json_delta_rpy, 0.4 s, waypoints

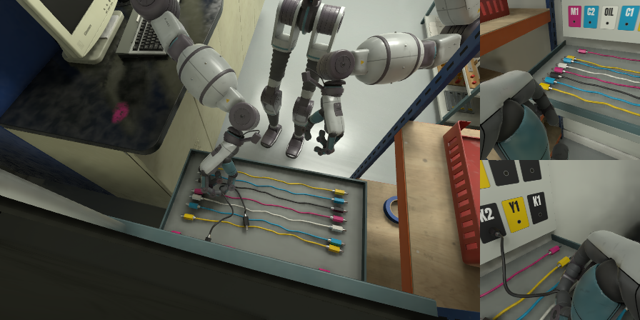R 781 53 835, 51 38 -77, 70 -71 11, 0, tips 25 50 132, 28 65 134, 9 56 79. L 494 239 844, 38 -26 -89, -57 -82 -1, 17, tips 24 -32 133, 25 -84 135, 9 -55 93. Base. Camera 947 270 1539, -38 -28 -88, -48 88 -7

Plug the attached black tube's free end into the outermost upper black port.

{"right": {"position": {"x": -2.1, "y": -6.2, "z": -14.0}, "rotation": {"roll": 0.0, "pitch": 0.0, "yaw": -0.1}, "thumb": {"thumb_x": 3.8, "thumb_y": 23.7, "thumb_z": -15.0}, "index": {"index_x": 5.3, "index_y": -23.1, "index_z": -16.2}, "middle": {"middle_x": 0.0, "middle_y": -0.3, "middle_z": 0.3}}, "left": {"position": {"x": 0.1, "y": 0.3, "z": -0.1}, "thumb": {"thumb_x": 0.1, "thumb_y": -0.2, "thumb_z": -0.1}, "index": {"index_x": -0.1, "index_y": 0.1, "index_z": 0.0}, "middle": {"middle_x": 0.0, "middle_y": 0.0, "middle_z": 0.1}}, "base": {"forward": 0.1, "left": 0.0, "turn_left": 0.0}}
